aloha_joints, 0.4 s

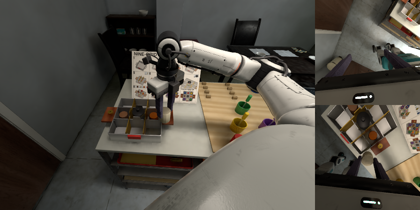R joints 69 57 -61 114 -95 106 46, 411 -272 185, -1 -1 -100, 12 -99 0, 47. L joints -1 130 40 100 -40 111 -145, 302 321 497, 0 0 -100, 0 -100 0, 128. Torso joints 399. Base. Head -34 45. Camera 137 -46 571, 59 -40 -70, -57 -82 0
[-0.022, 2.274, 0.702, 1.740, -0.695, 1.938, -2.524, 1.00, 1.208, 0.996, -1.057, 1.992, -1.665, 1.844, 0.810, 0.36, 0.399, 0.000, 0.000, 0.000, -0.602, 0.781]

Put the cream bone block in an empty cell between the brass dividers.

[-0.022, 2.273, 0.701, 1.741, -0.695, 1.938, -2.524, 1.00, 1.337, 0.722, -1.232, 1.761, -1.712, 1.782, 0.857, 0.26, 0.399, 0.000, 0.000, 0.000, -0.600, 0.780]
